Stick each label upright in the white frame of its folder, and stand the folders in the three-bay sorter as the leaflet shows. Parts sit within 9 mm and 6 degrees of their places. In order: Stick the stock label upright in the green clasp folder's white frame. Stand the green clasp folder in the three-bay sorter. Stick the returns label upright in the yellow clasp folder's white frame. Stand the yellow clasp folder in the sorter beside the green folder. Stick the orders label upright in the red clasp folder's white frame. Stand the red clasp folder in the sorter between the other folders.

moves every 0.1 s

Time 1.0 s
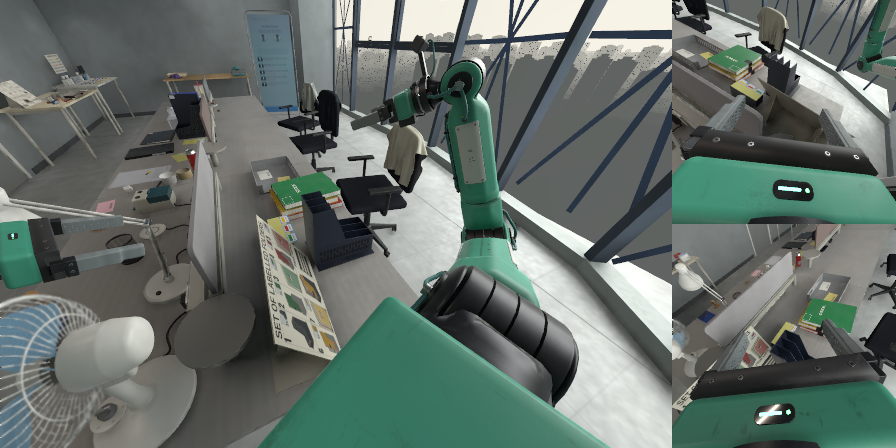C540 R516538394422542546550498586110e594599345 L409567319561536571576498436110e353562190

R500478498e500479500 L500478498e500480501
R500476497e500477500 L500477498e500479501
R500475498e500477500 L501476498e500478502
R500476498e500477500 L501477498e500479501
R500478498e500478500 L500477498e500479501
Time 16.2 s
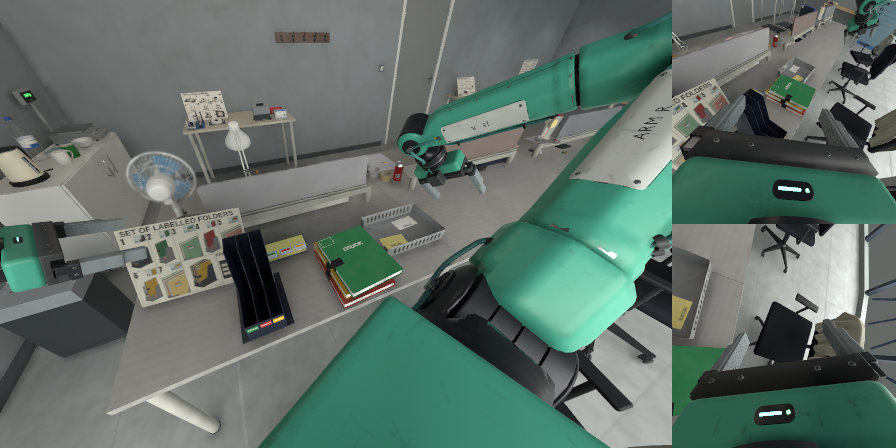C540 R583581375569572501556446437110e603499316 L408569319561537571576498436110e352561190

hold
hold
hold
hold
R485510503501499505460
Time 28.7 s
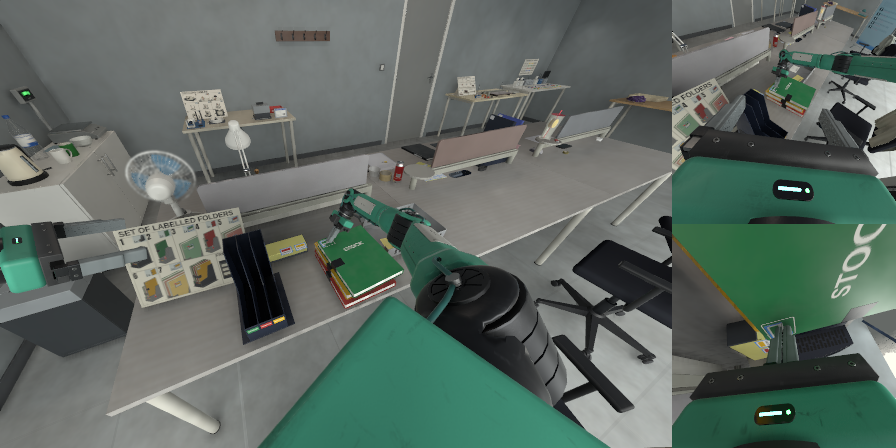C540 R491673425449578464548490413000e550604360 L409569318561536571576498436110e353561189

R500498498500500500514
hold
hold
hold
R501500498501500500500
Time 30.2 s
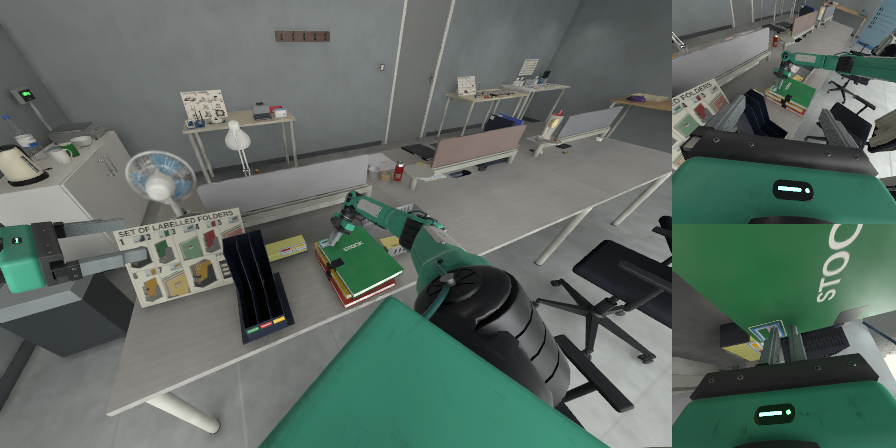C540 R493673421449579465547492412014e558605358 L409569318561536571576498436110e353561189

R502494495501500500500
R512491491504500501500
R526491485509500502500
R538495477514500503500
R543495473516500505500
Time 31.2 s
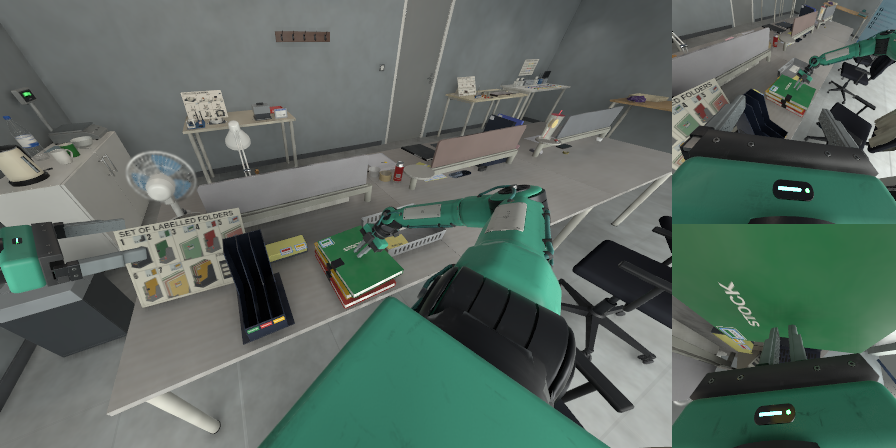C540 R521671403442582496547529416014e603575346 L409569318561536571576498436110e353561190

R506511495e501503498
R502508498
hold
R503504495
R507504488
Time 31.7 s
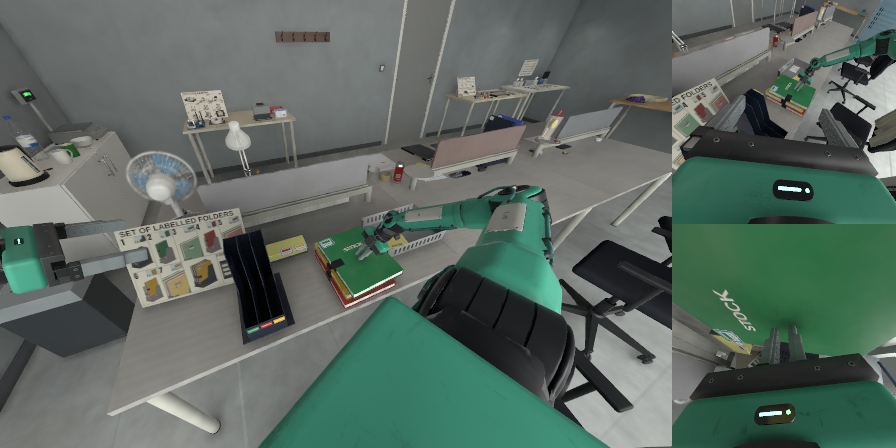C540 R522673402442581497547530417014e603575346 L409570319561536571576498436110e353562190

R511504481
R513504478
R513504477
R512504478
R509504482
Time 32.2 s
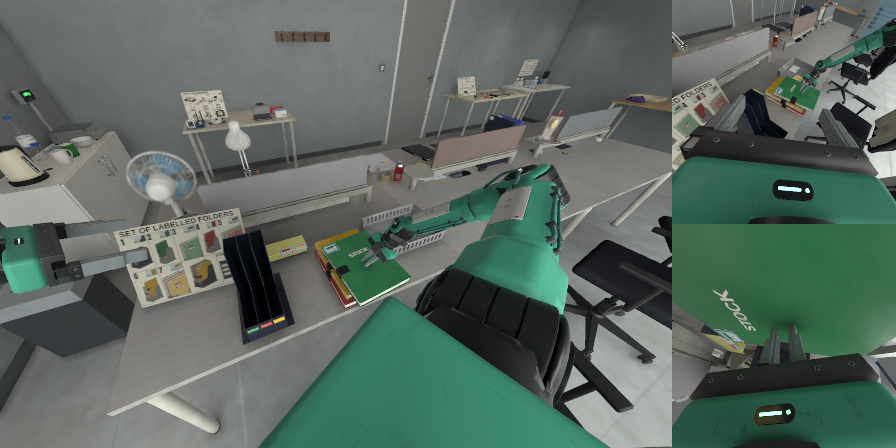C540 R527673393442581497546531417013e604563347 L409569319561536571576498436110e353561190

R506503488
R503499493
R502490496
R500480498
R500475498
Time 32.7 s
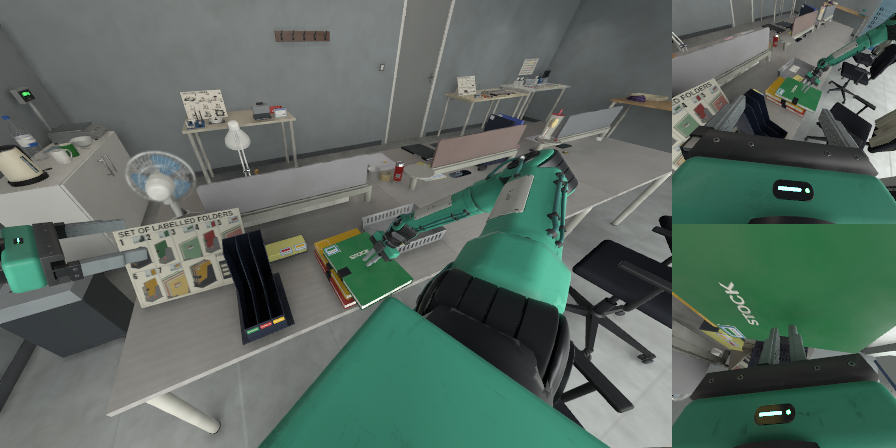C540 R528668391442581497547530417014e603556347 L409569318561537571576498436110e352561189

R500481497
R501490498
hold
hold
hold
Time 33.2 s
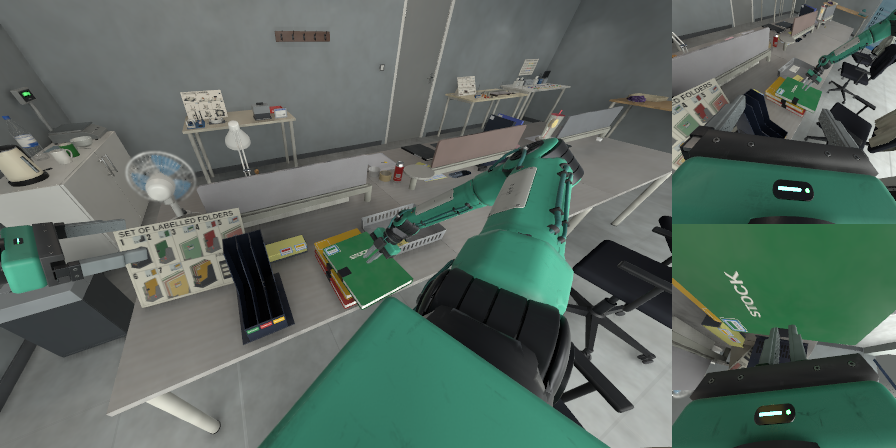C540 R528665391442582497547530417014e602551347 L409569318561537571576498436110e353561189

R499496494504503498540
R499493489509505497540
R501490484513507496540
R503489482515508495527
R506489480517509496500
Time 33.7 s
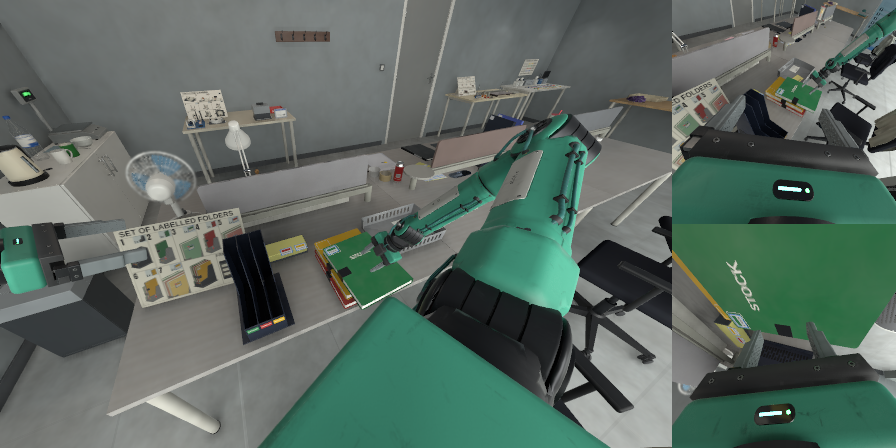C540 R529662385449584519540543419064e601540346 L409569318561536571576498436110e353561189

R508490479517508497500
R510490478517508498500
R513491478517508499500
R513493476518507500500e505503496
R513494474518507502500
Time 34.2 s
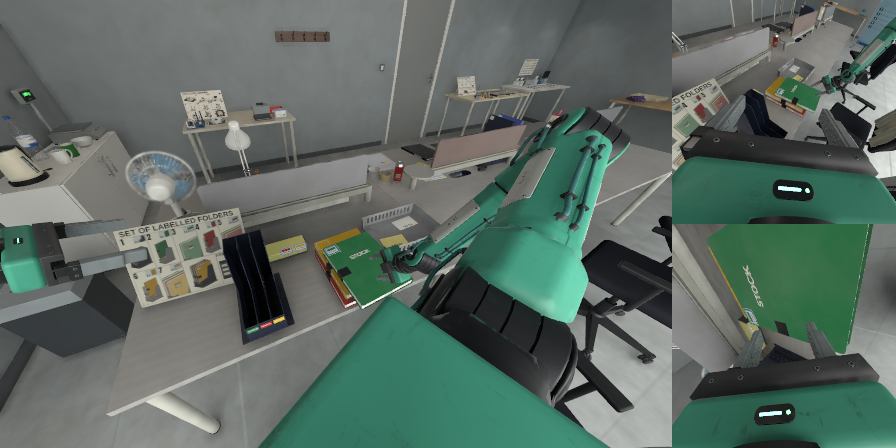C540 R534657373456574551530566431064e605536342 L409569318561536571576498436110e352561190

R512498472518506503500
R510500472518506504500
R508505471518506504500
R505509470518507504500
R500514468518508503500
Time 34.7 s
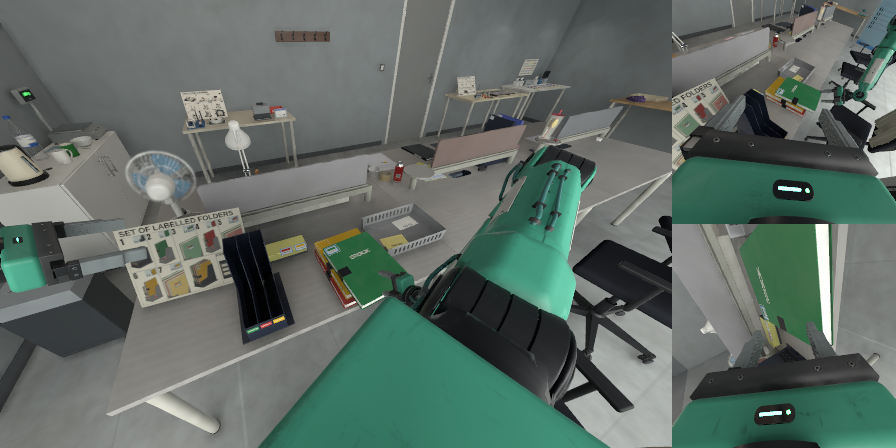C540 R539660358459550576519586453064e606553344 L409569319561537571576498436110e353561190

R495517467518508502500
R489520466517509501500
R484522467516510501500
R484520472513509501500
R487514480510506500500
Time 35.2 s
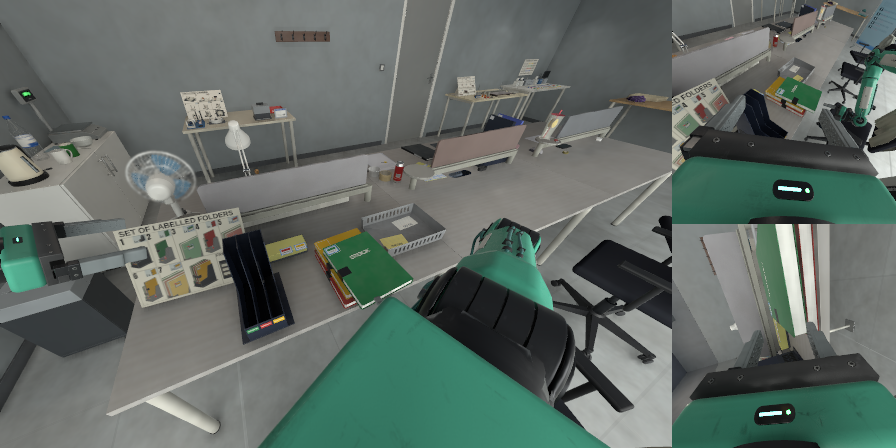C540 R532670343471526592511596476064e602594339 L409569319561537571576498436110e353561190

R493507489506503500500
R497502495
hold
hold
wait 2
R501500500
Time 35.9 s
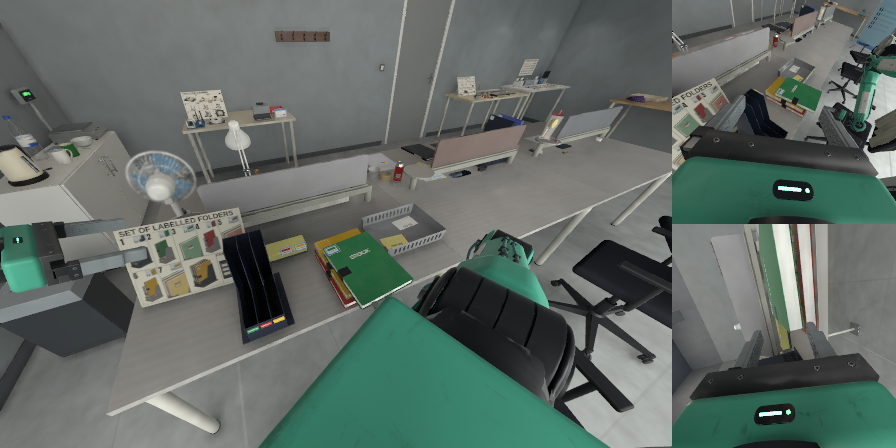C540 R531672341473523593511597479064e601602337 L409569319561536571576498436110e353561190

hold
hold
hold
R498508508502500501500
R496516517504500502500
R495518522504500502500
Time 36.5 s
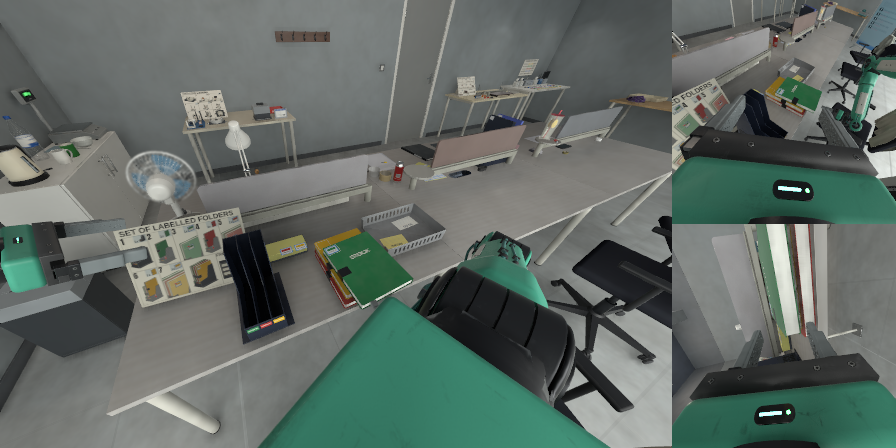C540 R530675345472520594510598482064e600604337 L409569319561536571576498436110e353561190

R495515523503500501500
R494509524
R493502524
R493499522
R494500518
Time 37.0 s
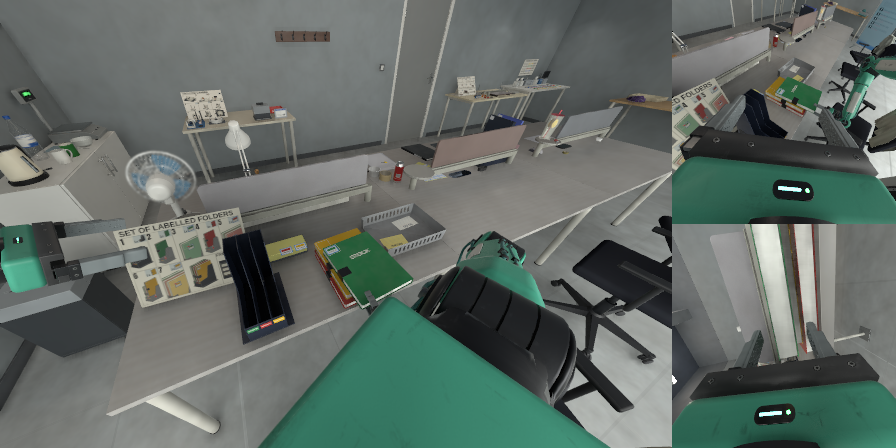C540 R527680358472517594509598484064e598604338 L409569319561536571576498436110e353561190

R497500510
R499499503
hold
hold
hold
hold
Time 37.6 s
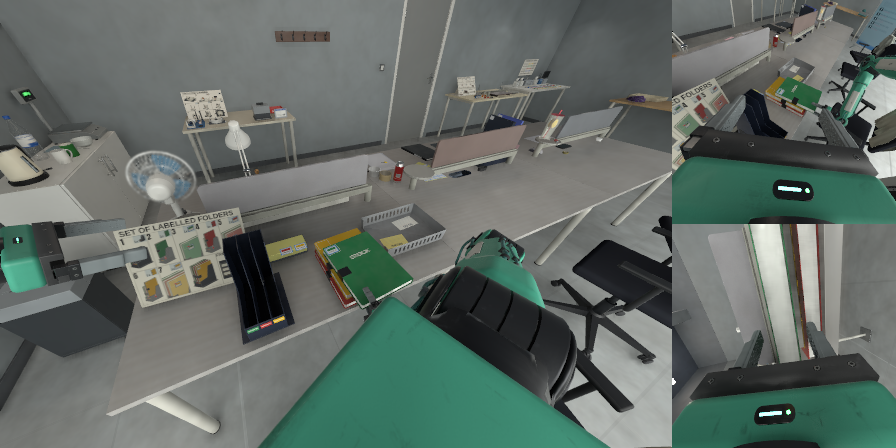C540 R526680361472518594509598484064e598603339 L409569318561536571576498436110e353561190

R500499499501500500460
R500499499501500500460
R500499499500500500460
R501499499500500500490
R500492500499500499490
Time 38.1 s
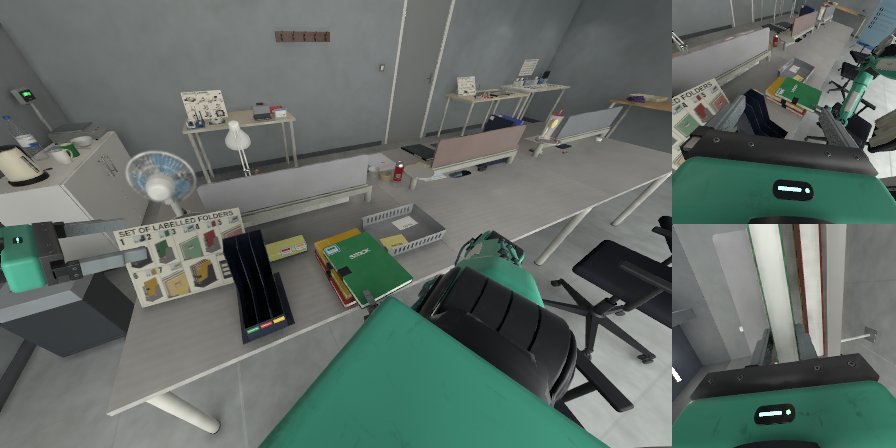C540 R526679361472515595507599487033e597604339 L409569319561536571576498436110e353561190

R499477501498500499490
R501468501498497499500
R506471498498491499490
R512481494498486499490
R516491491498482499490
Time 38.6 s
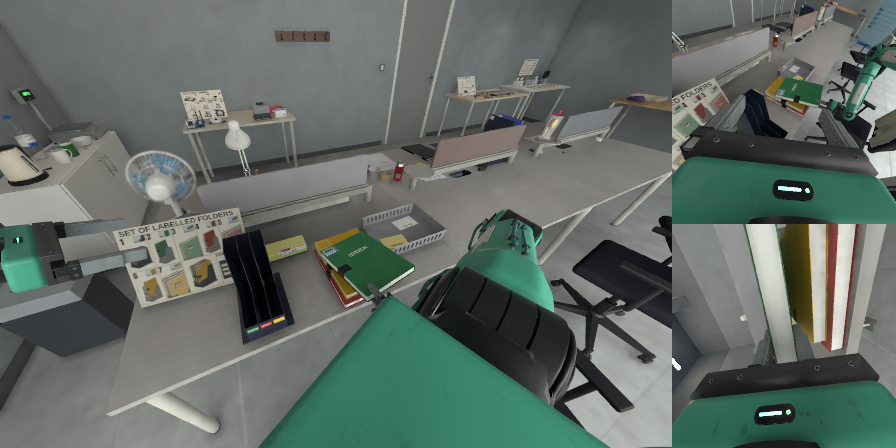C540 R529667360459516590510599486028e602590342 L409569318561536571576498436110e353561190

R517496491500480499490
R517498492501480499490
R517498495501481500500
R517498496500482500500
R516499497501483500500
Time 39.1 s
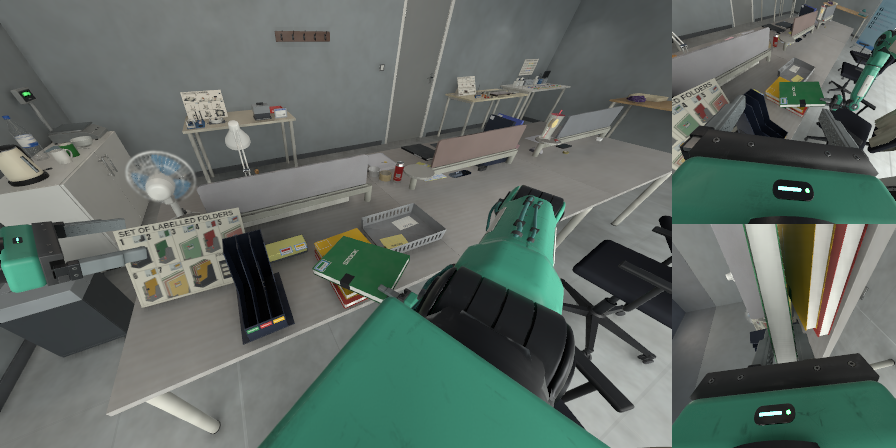C540 R537667357428517568515598491028e606574343 L409569318561537571576498436110e353561190

R515499499501483500500
R514498501500482500500
R513498503500482500500
R513499504501482500500
R512499504501482500500
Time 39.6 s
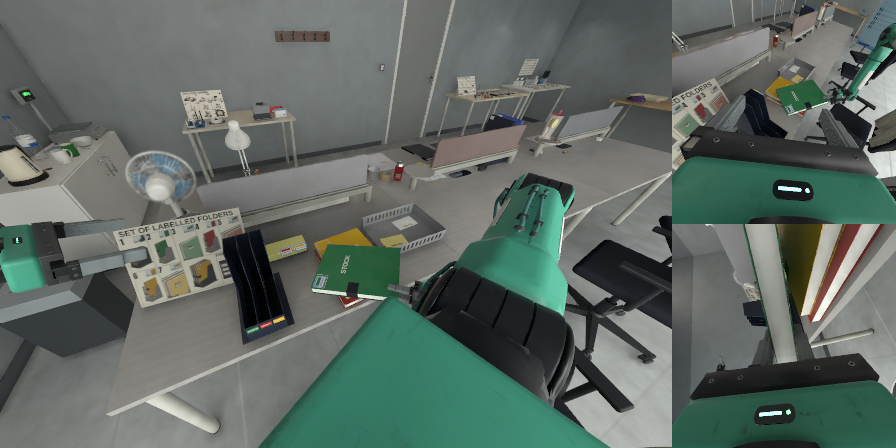C540 R544667359409517538517599497028e606567344 L409569318561537571576498436110e353561190

R510498506500482500500
R508498508500482500500
R507499509501482500500
R507500510501482500500
R507502514501483501500
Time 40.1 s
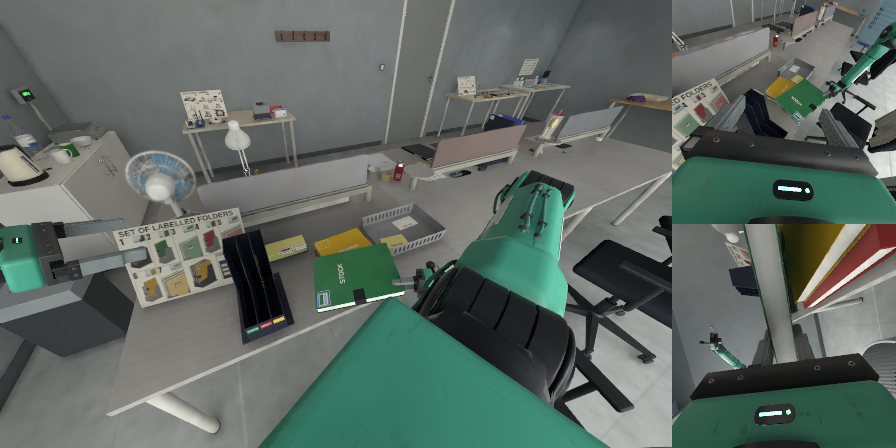C540 R548668364402519503519598503028e606566344 L409569318561537571576498436110e353561189

R508505518501483502500
R507507519501484502500
R505506516501488501500
R503503510500493501500
hold
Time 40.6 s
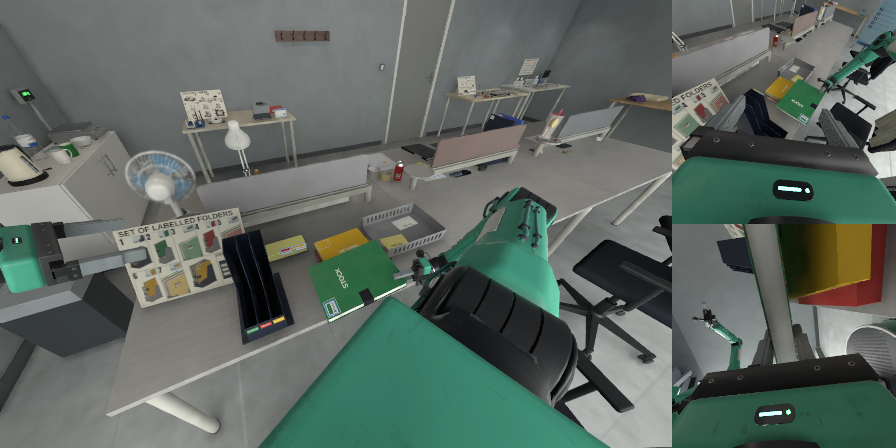C540 R551671372403516480515599508028e604577344 L409569318561537571576498436110e352561189

hold
R500499498500501499500
hold
hold
R502508501499502500536
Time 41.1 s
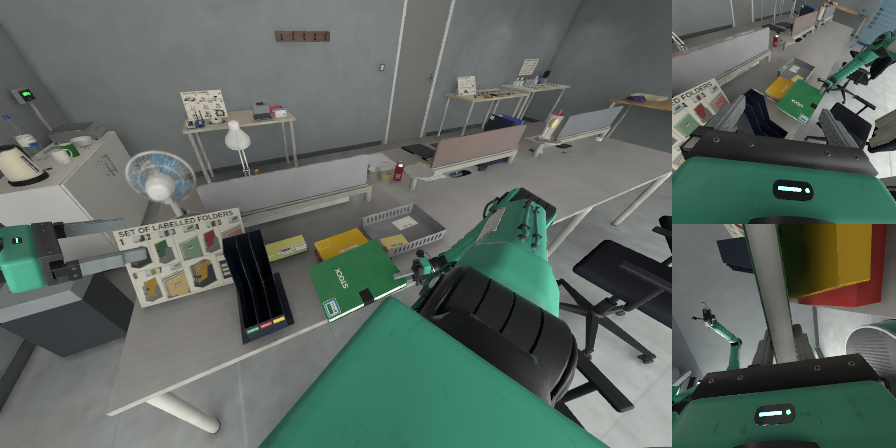C540 R551671372403516480515599508029e604577344 L409569318561536571576498436110e353561189

R504517502499503499500
R506521501499504499500
R508517498499506499500
R512510489499509499500
R515503481499512500500
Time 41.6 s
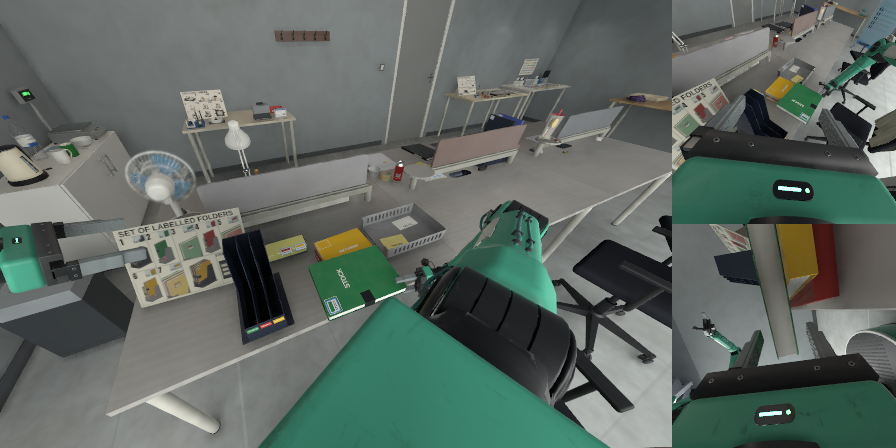C540 R556680370402517491517599504064e603584343 L409569318561537571576498436110e352561189

R516499478499514500500
R511498477499516499500
R496497479499517499500
R480497480499517498500
R471497482498517498500
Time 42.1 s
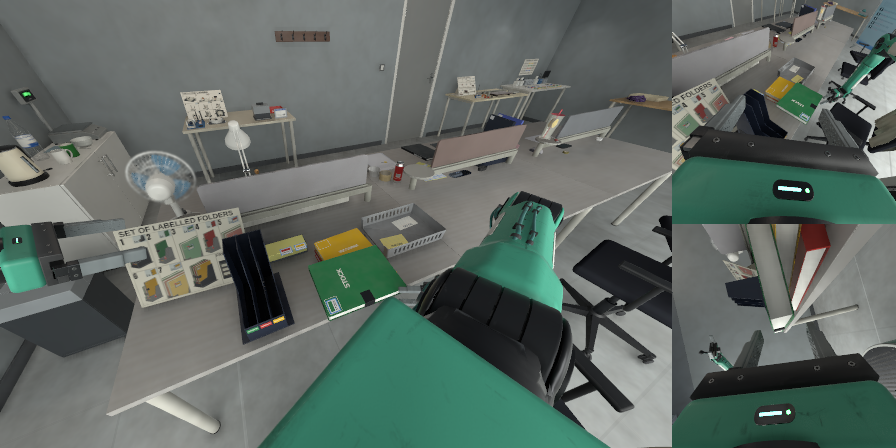C540 R554679360404519520519598497064e606577342 L409569318561536571576498436110e352561190

R469497482498518497500
R469497483498518498500
R468497485499518498500
R466499487499518499500
R465499490499518501500e496519499
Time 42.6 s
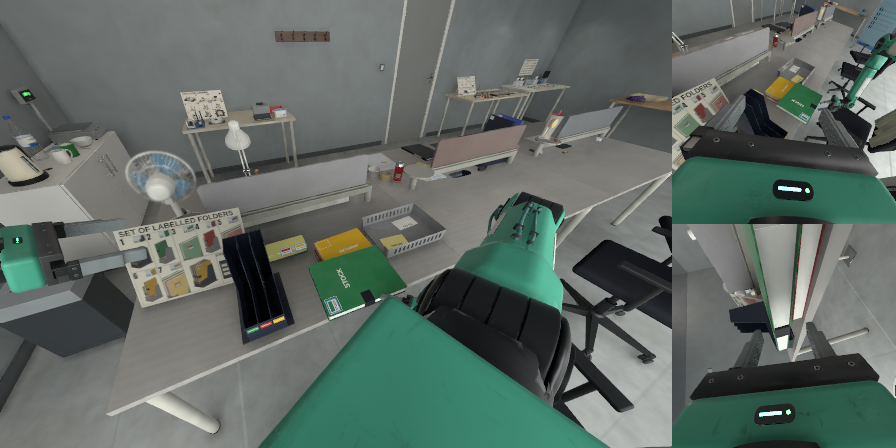C540 R537679352416523549519597487064e607577342 L409569319561536571576498436110e353561190

R465499491500518502500
R465499493500518501500
R466500493500518501500
R467500495500517502500
R470500504501514502500
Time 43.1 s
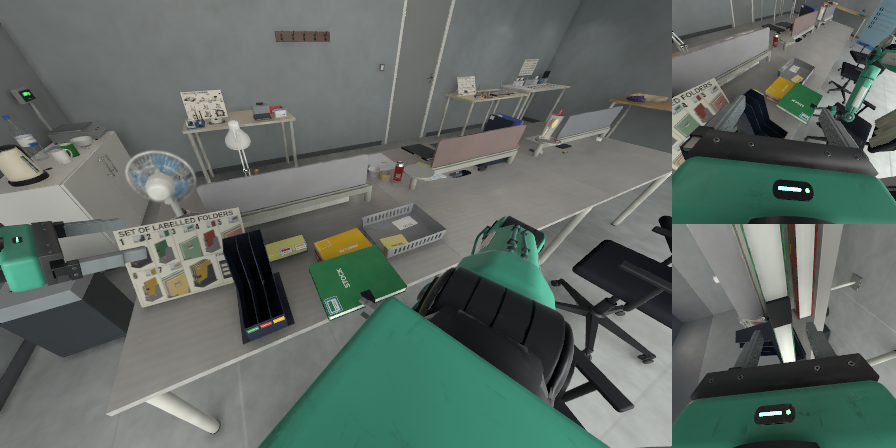C540 R519679350435521573511598482064e604593339 L409569319561536571576498436110e353561190

R475500513502510502500
R480500518502506502500
R484500517501504502500
R491500510
hold
